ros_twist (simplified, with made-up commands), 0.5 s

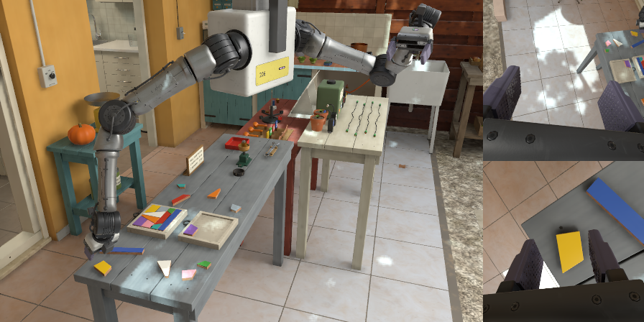R -168 -646 939, -53 3 -85, 7 100 -1, 56. L 517 105 1542, 1 -82 -57, -100 0 -1, 94. Base. Camera 946 -1262 1801, -57 71 -42, 78 62 -1

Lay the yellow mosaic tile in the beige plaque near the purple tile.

right_twist: {linear: {x: 0.004, y: 0.005, z: -0.071}, angular: {x: 0.00, y: 0.00, z: 0.00}}
right_gripper: {position: 0.056}
left_twist: {linear: {x: 0.000, y: 0.000, z: 0.000}, angular: {x: 0.00, y: 0.00, z: 0.00}}
left_gripper: {position: 0.094}
cmd_vel: {linear: {x: 0.000, y: 0.000}, angular: {z: 0.000}}
